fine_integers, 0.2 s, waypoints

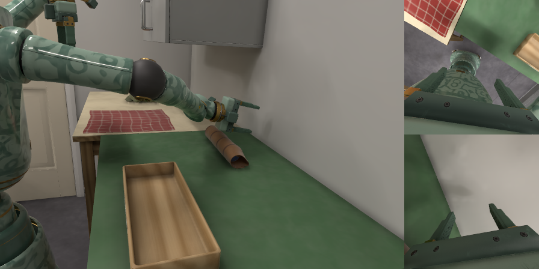R 811 -287 111, 93 -30 -21, 19 -8 98, 78. L 282 -46 317, 0 0 -100, 0 -100 0, 110. Base. Camera 126 -930 357, 56 76 -32, 82 -58 6
81142,-28718,11106,15254,10927,9016,7801,28196,-4589,31670,-31416,0,22,11000,0,0,0

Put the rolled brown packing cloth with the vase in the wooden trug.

78525,-27880,11569,17066,12220,7989,7800,28163,-4593,31614,-31412,3,14,11000,13,-6,0
